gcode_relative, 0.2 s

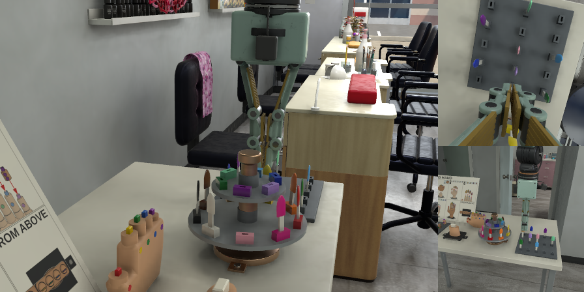R 667 -254 955, 1 0 -100, -100 -7 -1, 2. Camera 515 586 1215, 26 -93 -28, -96 -27 2

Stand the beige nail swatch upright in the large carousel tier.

G91 G1 X2.8 Y8.0 Z11.9 A-0.2 B0.4 C14.5 S0.0
